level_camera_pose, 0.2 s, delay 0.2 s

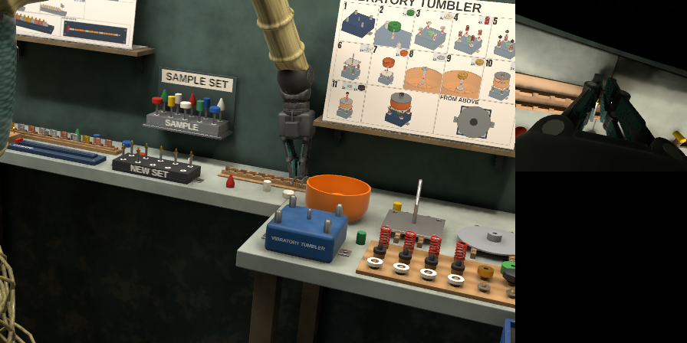R 140 492 1604, 13 99 -5, 93 -13 -33, 9. Camera 520, 2 30 95, 100 -8 0
R535623651513599495593487467009

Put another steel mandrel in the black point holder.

R535620651513599495593486467000
